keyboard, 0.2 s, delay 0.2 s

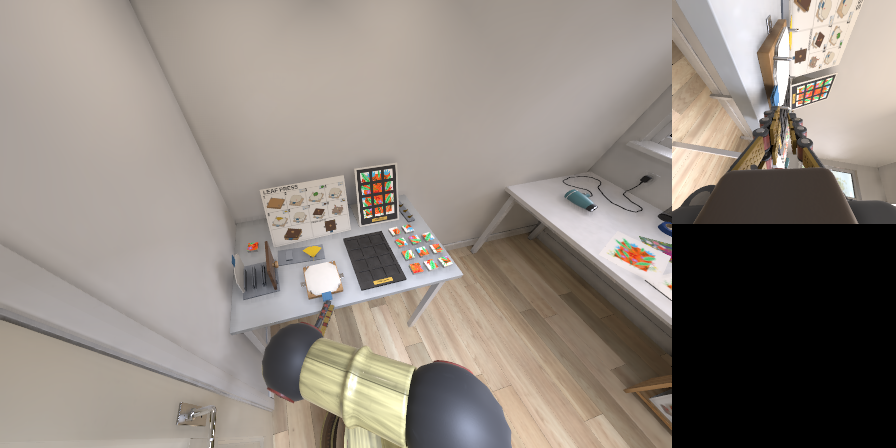R -30 880 371, 33 16 93, -4 -98 19, 13. Base. Camera 930, 0 73 68, 100 0 0

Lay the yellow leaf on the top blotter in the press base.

> a3 r21 w16 k7 e4 l1 z40
